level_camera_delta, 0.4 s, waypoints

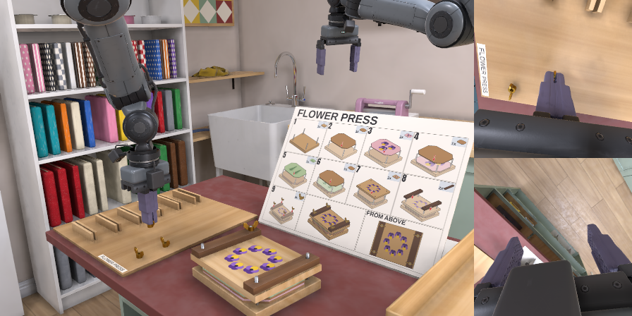R 290 86 1292, -1 99 16, 97 -3 24, 94. L -209 365 888, -1 100 0, 69 1 72, 2. Base. Camera 1286, -1 26 97, 100 4 0

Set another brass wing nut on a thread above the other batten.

R500500500 L597454377499446498498 B500500500
